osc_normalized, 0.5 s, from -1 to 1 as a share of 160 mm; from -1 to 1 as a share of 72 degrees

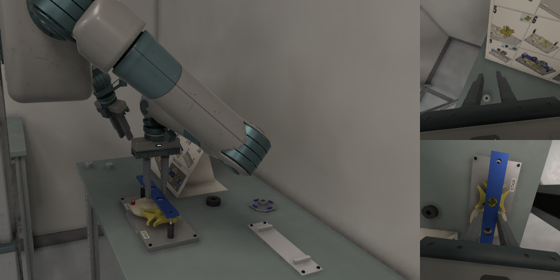R 310 30 92, 0 0 -100, -100 -1 0, 36. L 337 504 127, 41 23 -88, 49 -87 0, 34. Base. Camera -20 -1011 592, 41 86 -30, 91 -42 4

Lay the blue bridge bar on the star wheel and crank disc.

[0.001, 0.003, -0.062, 0.000, 0.000, 0.000, 0.60, 0.000, 0.000, 0.000, 0.000, 0.000, 0.000, 0.47, 0.000, 0.000, 0.000]
